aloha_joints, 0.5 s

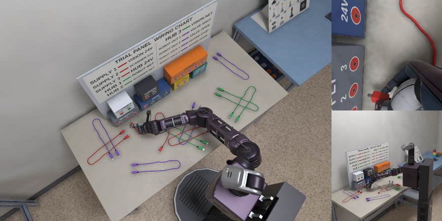R joints 61 20 -72 80 -143 64 22, 644 0 44, 82 48 -31, -14 -36 -92, 4, tips 13 28 105, 13 50 106, 5 38 53, -8 36 47, -18 35 43. Torso joints 661. Base. Camera 216 213 1322, 25 -29 -92, -78 -63 -1
[1.062, 0.342, -1.260, 1.393, -2.492, 1.116, 0.384, 0.04, 0.013, 0.028, 0.105, 0.013, 0.050, 0.106, 0.005, 0.038, 0.053, -0.008, 0.036, 0.047, -0.018, 0.035, 0.043, 0.661, 0.000, 0.000, 0.000]

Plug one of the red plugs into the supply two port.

[1.058, 0.342, -1.262, 1.383, -2.495, 1.105, 0.379, 0.00, 0.014, 0.038, 0.102, 0.015, 0.040, 0.103, 0.005, 0.038, 0.054, -0.008, 0.036, 0.047, -0.018, 0.035, 0.043, 0.662, 0.000, 0.000, 0.000]
